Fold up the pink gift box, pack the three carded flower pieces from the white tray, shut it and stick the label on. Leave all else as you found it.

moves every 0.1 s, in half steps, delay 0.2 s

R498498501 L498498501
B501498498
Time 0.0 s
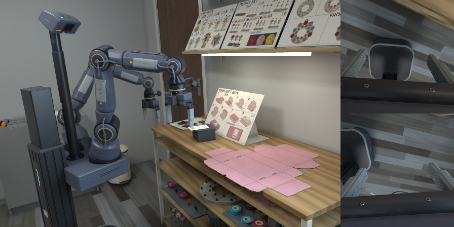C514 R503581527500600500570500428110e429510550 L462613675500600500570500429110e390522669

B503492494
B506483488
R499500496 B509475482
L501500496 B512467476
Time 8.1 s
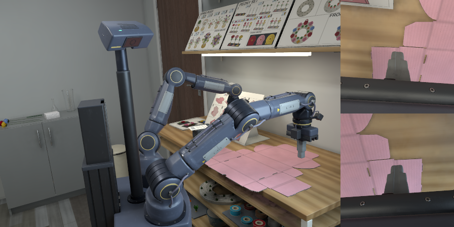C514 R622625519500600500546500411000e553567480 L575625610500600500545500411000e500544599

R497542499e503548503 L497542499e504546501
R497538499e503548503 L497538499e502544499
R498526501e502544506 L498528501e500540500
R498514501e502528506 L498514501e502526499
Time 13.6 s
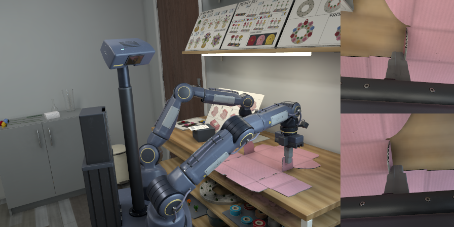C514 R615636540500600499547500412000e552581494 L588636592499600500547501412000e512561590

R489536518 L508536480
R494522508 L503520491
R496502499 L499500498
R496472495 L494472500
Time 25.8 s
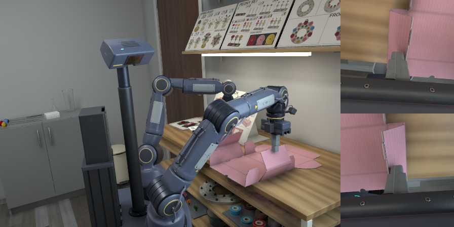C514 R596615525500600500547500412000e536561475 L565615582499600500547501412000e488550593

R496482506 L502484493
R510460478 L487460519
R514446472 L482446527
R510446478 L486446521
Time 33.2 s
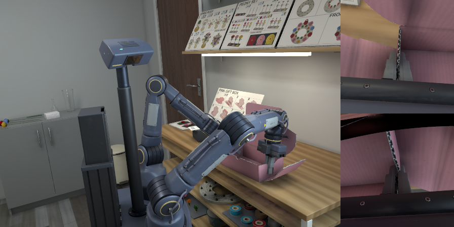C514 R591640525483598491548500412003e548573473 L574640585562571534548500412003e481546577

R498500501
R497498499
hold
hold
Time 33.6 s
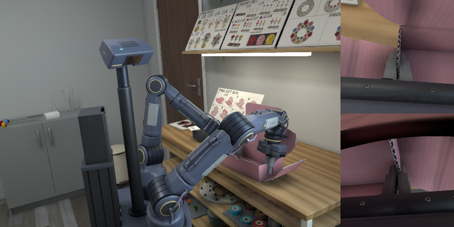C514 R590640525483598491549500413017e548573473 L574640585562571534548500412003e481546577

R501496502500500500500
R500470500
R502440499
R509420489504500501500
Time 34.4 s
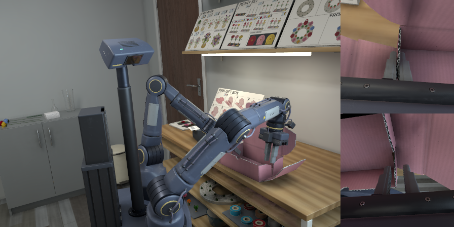C514 R593622521482598495549505413021e545570471 L574640585562571534548500412003e481546577

R567486410544502511500e531544439
R564538418551504513500e536562425
R555572436551504513500
R544576450544504511500
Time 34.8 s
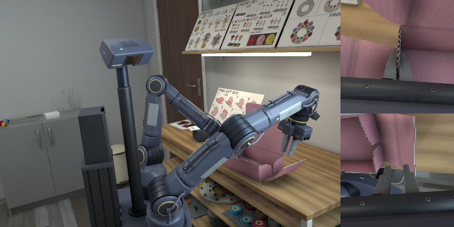C514 R608616501475593527545536418021e551578459 L574640585562571534548500412003e481546577

R532558464534502506500
R517530482518502503500
R504510494
hold
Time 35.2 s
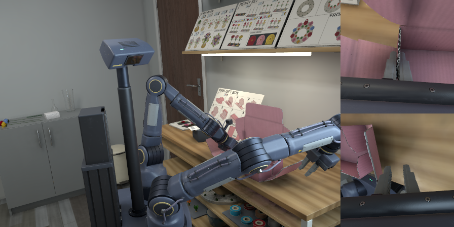C514 R615628492471582549541557429021e556590450 L574640585562571534548500412003e481546577

hold
hold
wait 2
R501500504
hold
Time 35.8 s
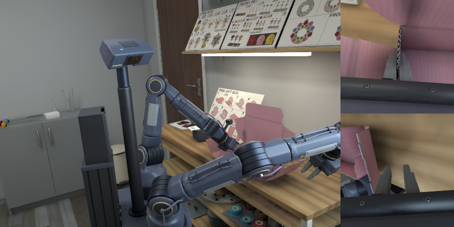C514 R615628492471582550541557429021e556590450 L574640585562571534548500412003e481546577

hold
hold
R488518521505498503522
R476534542508498504500
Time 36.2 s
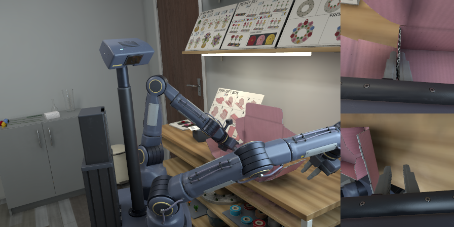C514 R615628493471582549541557429021e556590450 L574640585562571534548500412003e481546577

R464522558506500504500
R459496568
R455484576502500499500
R454484576
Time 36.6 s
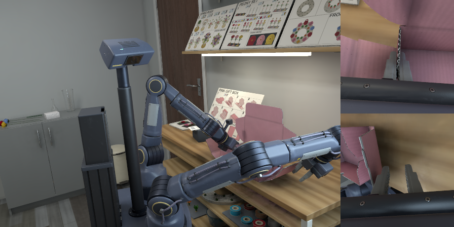C514 R609632504468579552540561432042e553587448 L574640585561571534548500412003e481546577

R452486577e487476506
R452488579
R454494578497500499500
R459498573492500494500
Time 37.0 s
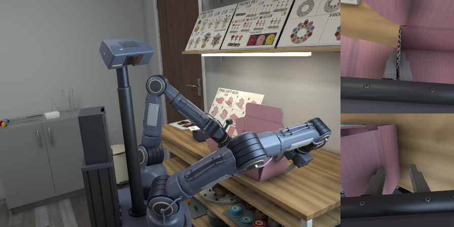C514 R597629522469579553540561432042e550581449 L574640585561571534548500412003e481546577

R478500560484504476500
R499508547475510458500
R516512522474514446500
R521512514475514443500
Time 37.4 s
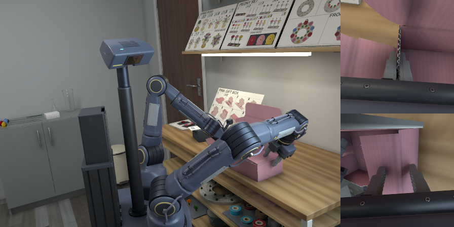C514 R595630533490590542547541422043e545572455 L574640585561572534549501413003e482546577

R518514511474510441500
R516518510476508440500
R510528505491506448500
R504536501503504457500
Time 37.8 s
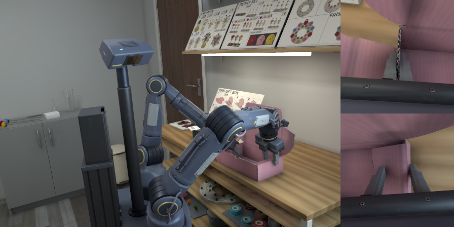C514 R598633535532591525552505414043e534561460 L574640585561572534549501413003e482546577

R500528500505502477500
hold
R500504500500500500497
R500504500500500500496
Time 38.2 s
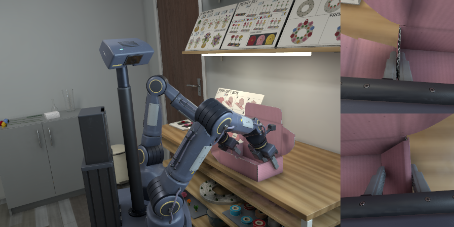C514 R598637535546585527551500414043e529558461 L574640585561572534549501413003e482546577

R500504500501500502509
hold
hold
R501514489498502501490e506504492
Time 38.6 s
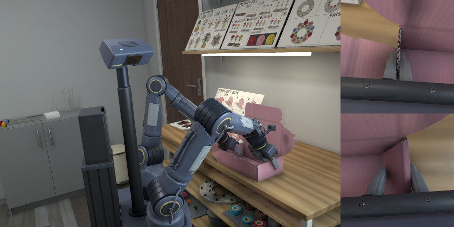C514 R598637535546585527551500414040e528558461 L574640585561572534549501413003e481546577

R501522479499504503490
R502518480501502502460
R501508491500502500460
hold
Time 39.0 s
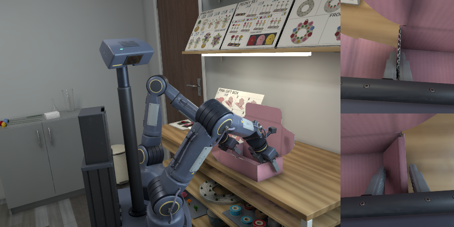C514 R598640532546585527550501413038e529558459 L575640585561572534548500412003e481546577

R500500500500500500469 L500500500500500500500
hold
hold
hold
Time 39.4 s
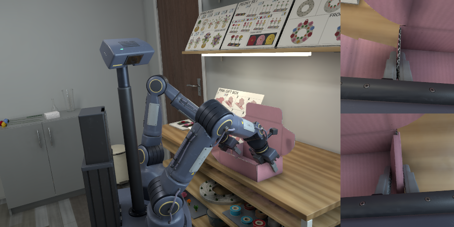C514 R599640531546585527549501413009e529558458 L574640585560573533548500412003e481546578

hold
R494512508500498500497
R494520508
R494526508
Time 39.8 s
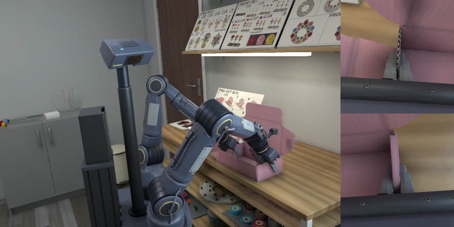C514 R599640531547585526549500413009e529558459 L574640585560572534548500413003e481546578

R494532508503498501508
R494536508
R494528508501498504508
R494530508
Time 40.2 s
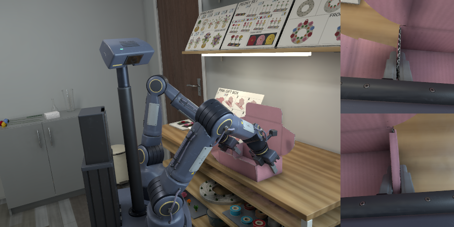C514 R599642531547584526549499413010e529558460 L574640585560572534548500412003e481546578

R495530510
R495530510
hold
hold
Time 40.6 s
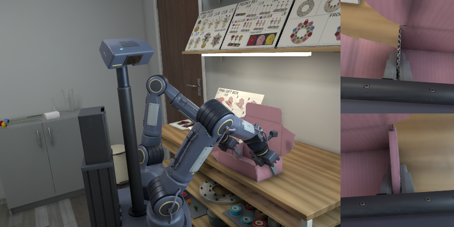C514 R599643531546585525549500413010e530559460 L574640585560572534548500412003e481546578

L503500497501502497517
hold
L501500497
hold
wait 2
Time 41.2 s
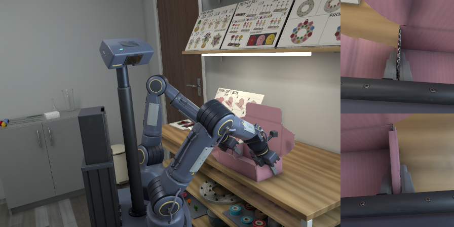C514 R598643531545586526550500413010e530559460 L574640585560572533548500412013e481546578

L503494501
R498528507503500497500 L501470502
L501440502
L500418500
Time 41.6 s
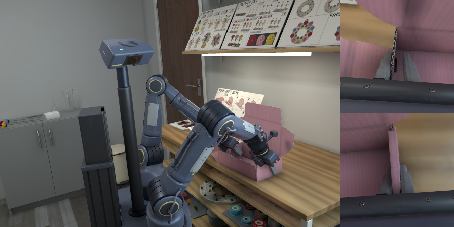C514 R598643531545586526550500413010e530559460 L574636585561572534548500412020e480546579

L497412503498500501500
L478426524485504507500
L458454545469508514500
L444478561454512519500
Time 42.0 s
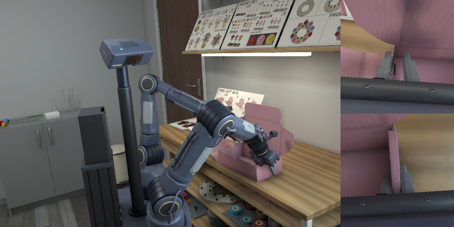C514 R598643531545586526550500413010e530559460 L571619588559576527546495411020e469546591

L437494565443514525500
L432504569437516527500
L430506567435518528500
L430512567435518526500
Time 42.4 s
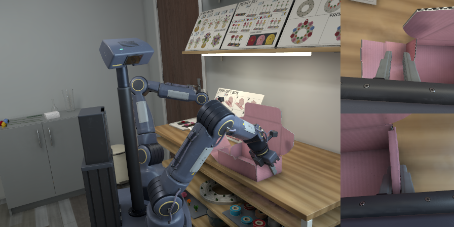C514 R598643531545586526550500413010e530559460 L557618602544589486540466415020e456550603

L438520556440518524500
L457538543459512516500e603490468
R499526504 L476556531e578498483
L486548515497500503500
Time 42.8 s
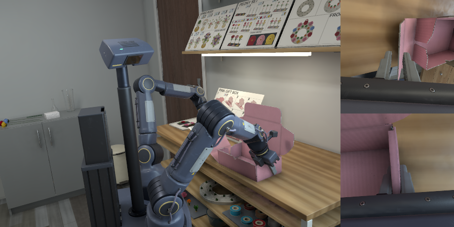C514 R598643531545586526550500413010e530559460 L547622613530582451538443427020e469548598

L494522506
hold
hold
hold
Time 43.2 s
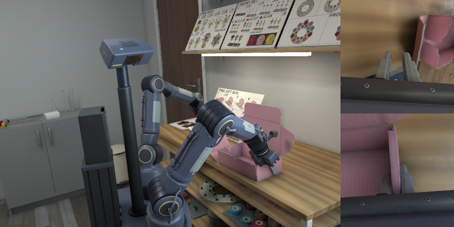C514 R598643531545586526550500413010e530559460 L545628615529582450539442428020e474548597

hold
hold
L501502502
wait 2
L501520479494498500522
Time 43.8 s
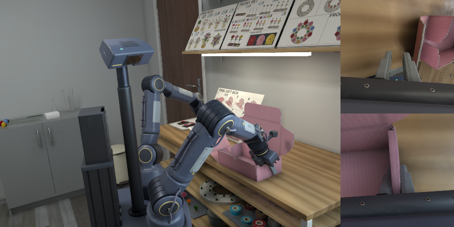C514 R598643531544586526550500413010e530559460 L545629615529582450539443428020e475548597

L506536456489496497500
L520520439
L532492432497498499500
L541482426
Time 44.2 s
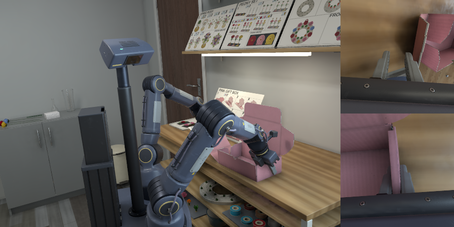C514 R598643531544586526550500413010e530559460 L547633607530579447539439432041e475548597

L549488412
L549488419
L545492424
L546494422505500503500e525496468
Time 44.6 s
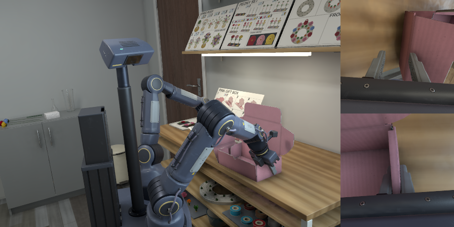C514 R598643531544586526550500413010e530559460 L558629589531579447540438432042e475548595

L544498429512500504500e525496460
L539502453528494503500e512494458
L532512487549488501500e498492450
L527512510560486497500
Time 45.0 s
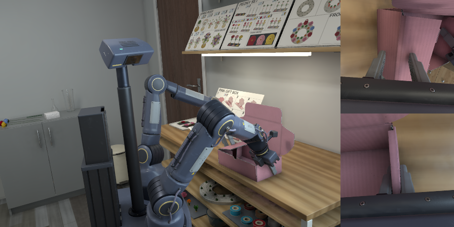C514 R598643531544586525550500413010e530559460 L565629577530587460544451425043e478547587

L527512512564488496500
L523514511565490493500
L518520509562492490500
L515534508551494481500
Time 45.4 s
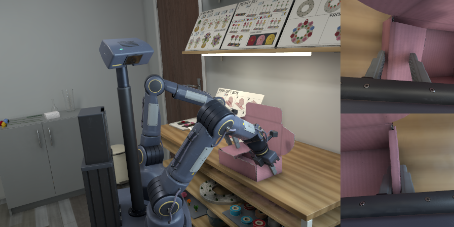C514 R598643531545586524549500413010e530559460 L569631579535594506549487414042e478545571

L510544505534496476500
L503532503518498484500
L503516501506500494500
hold
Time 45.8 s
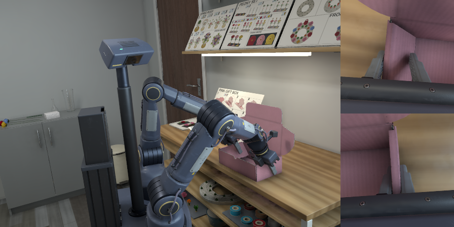C514 R598643531545586525549500413010e530559460 L571637580545585526550500413043e478548553

hold
L494514513500502500490
L487522523500504500490
L489520525500502500460
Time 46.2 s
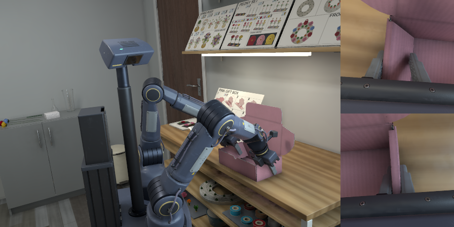C514 R598643531544586525549500413010e530559460 L570638581546585526549500413042e477548553

L496508514500500500460
L499500504
L499502504501500502490
R500500500500500500500 L500500500500500500491
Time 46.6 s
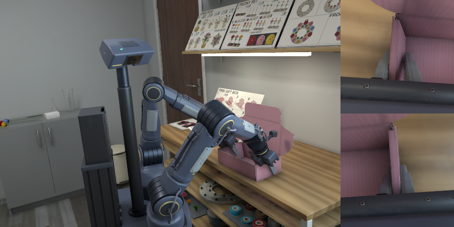C514 R598643532544586525549500413010e531559460 L569640583547585525549499413018e478547556

L500500500500500500491
L500500500500500500491
L500500500502500499492
L501500496502502499495
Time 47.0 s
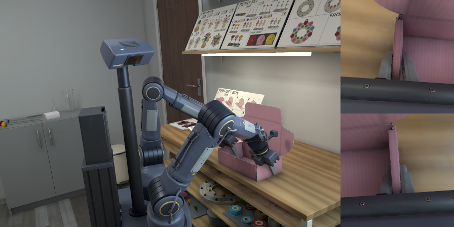C514 R598643531544587524549500413010e530559460 L569640583546585525549498413010e477547556

L501500496500502500495
L501502496499502498497
L503508495
L503518495500502500500
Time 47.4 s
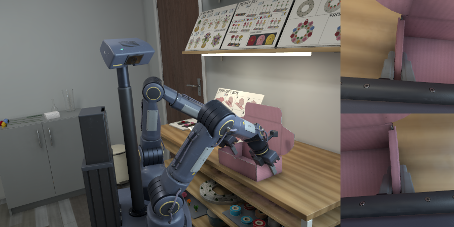C514 R598643531544587524549500413010e530559460 L569640583546585526549500413009e477547555

L504524494502502499500
L503528495
L503534495499502498508
L503536495
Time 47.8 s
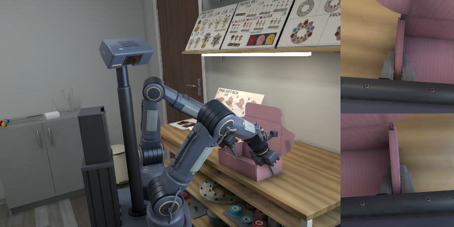C514 R598643531544587524549500413010e531559460 L569641583546585526549500413010e478547554

L503524495
L503526495
L503526495
hold
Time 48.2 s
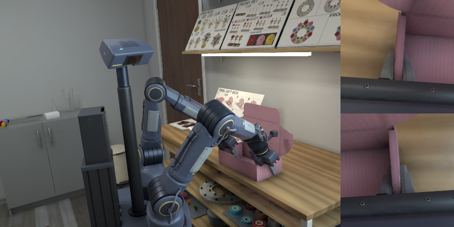C514 R598643531544587524549499413010e530559460 L569643583545586525549500413010e480548555

hold
R499500503502500499500 L508512493501504497500
R499500496502504499500 L516502491501508497500
R499500473502516499500 L539498477501518496500
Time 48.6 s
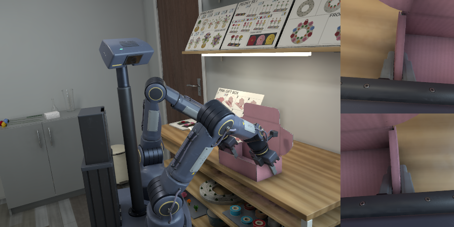C514 R598643531544587524549500413010e530559460 L569643583545586525548500413010e480548555

R500500454502526499500 L556498467501528496500
R498500450502528499500 L563498460501530496500
R496500457502524499500 L553498463501526496500
R497500478502514499500 L532498475500516494500
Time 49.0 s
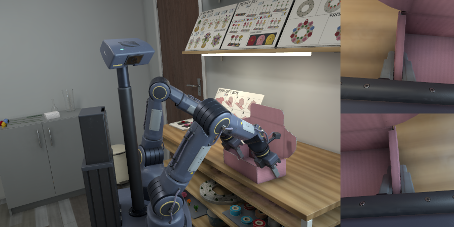C514 R599643521548586516533500406010e526557459 L579643578548586517533501406010e486548560

R496502495 L515498487
hold
L504500494501502496500
R496502506 B500501500
B499508501
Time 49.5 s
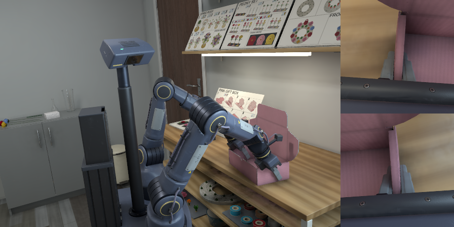C514 R599643518549586513527500404010e524556458 L583643575549586514527500404010e489549562

B499522502
B498537503
B497548505
B496555506
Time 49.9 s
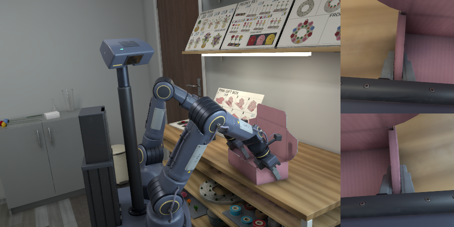C514 R597643526549586514527500404010e522556467 L580643584549586514527501404010e486549570

B496557505
B497554505
B497547505
B498535503
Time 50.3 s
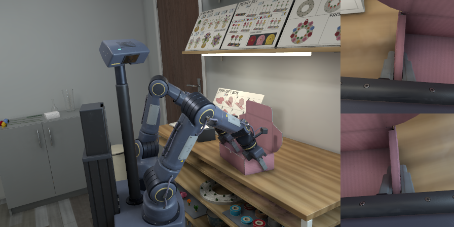C514 R590643552548586514529500404010e516556491 L572643609549586515528501404010e479549594

B499521501
hold
hold
hold
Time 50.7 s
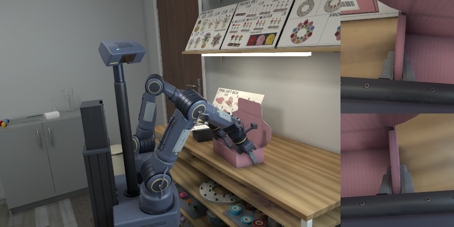C514 R587643563548586514529500404010e514556501 L569643620549586515529500404010e476549604

hold
hold
R498500507502498499520 L503498495501500496521
hold
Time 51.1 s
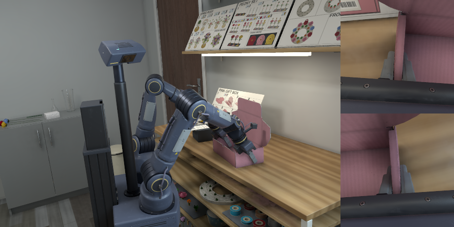C514 R587643562548587514529500404010e514556501 L569643620549586515529501404010e476549604

hold
hold
hold
hold
hold
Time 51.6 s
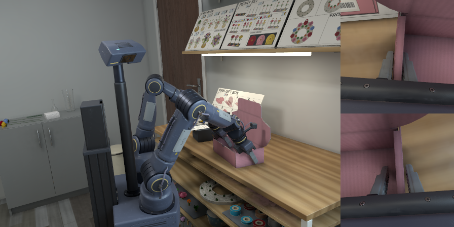C514 R587643563548586515530500405030e514556501 L570642619550585515528500404031e476549603

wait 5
R498498501 L498498501
R498484501e501484502 L498486501e501484497
R498466501e501466502 L498468501e501466497
R498456501e501456502 L498456501e501456497
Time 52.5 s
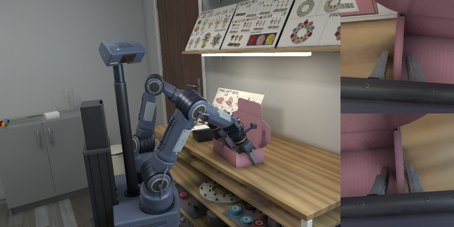C514 R587642563548586515530500405030e514555501 L570641619550585515529500404031e475548604

R498458501e503458501 L498458501e503458497
R500468500e503468501 L498468501e503468497
R500486500e503486501 L498486501e502486499
Le500498500
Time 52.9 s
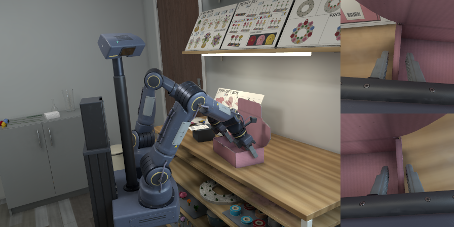C514 R587634563548586516530500405030e514546501 L570633619551585515529500404031e476539603

hold
hold
hold
R495468497500500500505 L498470501500500500528
